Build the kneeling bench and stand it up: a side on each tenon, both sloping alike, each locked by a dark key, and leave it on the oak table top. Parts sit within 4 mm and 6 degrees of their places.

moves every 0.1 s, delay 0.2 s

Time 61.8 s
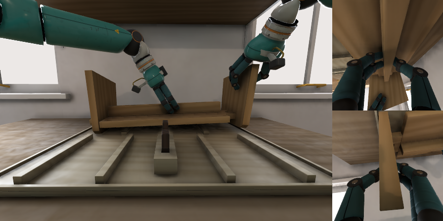C508 R558496359491572569400491497014t500484645i512515646m488515646e620472273 L503514367553583517498481598013t500515644i512484646m488486646e421469303 E500508

R496499499
R491499499
R487499499
R485500499
R485500499e492500509 L500496499
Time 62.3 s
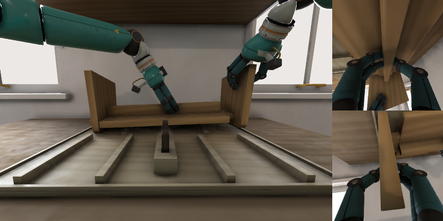C508 R556496359491572569400492497014t500484645i512515646m488515646e619472275 L503514367553583517498481598013t500515644i512484646m488486646e421469303 E500508

R486500499e491498509
R489499499501500500500
R491499498
R493500498
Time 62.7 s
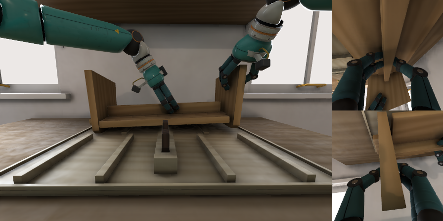C508 R550496359492572569400492497014t500484645i512515646m488515646e615473279 L503514367553583517498481598013t500515644i512484646m488486646e421469303 E500508

R495499499
hold
hold
hold
